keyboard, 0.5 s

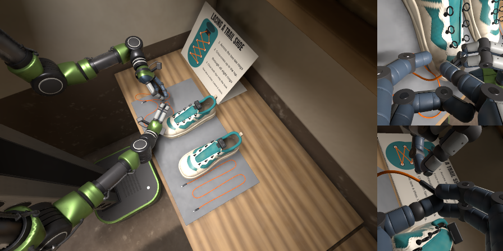R -94 666 403, 42 -23 88, 13 -94 -31, 0, tips 0 -5 128, 12 4 131, -12 3 130. L -118 665 442, 54 67 -51, -12 -53 -84, 0, tips 0 8 145, 12 -18 147, -12 21 97. Base. Camera 800, 0 91 41, 100 0 0

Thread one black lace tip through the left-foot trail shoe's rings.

R> d20 f10 w6 i7 e9 j16 L> d3 f2 s3
